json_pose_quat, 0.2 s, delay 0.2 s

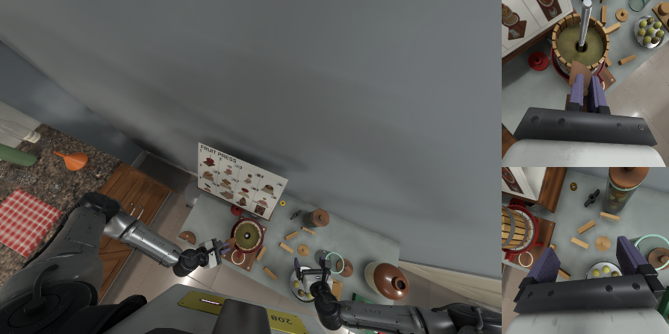R 146 -246 239, 62 15 -77, 23 -97 0, 94. L 133 107 233, 35 -61 -71, -87 -49 0, 11. Base. Head 11 69. Camera 215 11 1023, 36 7 -93, 19 -98 0
{"right": {"position": [0.146, -0.246, 0.239], "rotation": [0.039, -0.934, -0.107, -0.339], "gripper": 0.094}, "left": {"position": [0.133, 0.107, 0.233], "rotation": [0.191, 0.799, -0.465, 0.330], "gripper": 0.011}, "base": [0.000, 0.000, 0.000], "head": [0.195, 1.199]}

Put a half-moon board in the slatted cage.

{"left": {"position": [0.134, 0.074, 0.236], "rotation": [0.242, 0.712, -0.589, 0.296], "gripper": 0.000}}
